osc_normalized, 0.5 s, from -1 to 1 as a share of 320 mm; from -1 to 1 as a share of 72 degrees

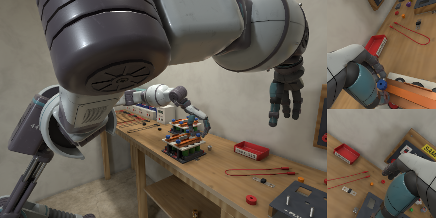R 583 -636 311, 0 0 -100, 100 0 0, 119, tips 21 -14 152, 30 130 154, 6 130 155. L 695 -193 112, -1 0 -100, -67 74 1, 35, tips 21 -30 153, 33 -86 155, 9 -85 155. Base. Camera -54 -834 464, 60 77 -20, 78 -62 -3

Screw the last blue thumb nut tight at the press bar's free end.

[0.000, 0.000, 0.000, 0.000, 0.000, 0.000, -1.00, 0.000, 0.000, 0.000, 0.000, 0.000, 0.000, 0.000, 0.000, 0.000, 0.000, -0.002, -0.001, -0.002, -0.001, 0.037, 0.93, 0.000, -0.024, 0.000, 0.000, 0.028, -0.003, 0.000, 0.025, -0.002, 0.000, 0.000, 0.000]
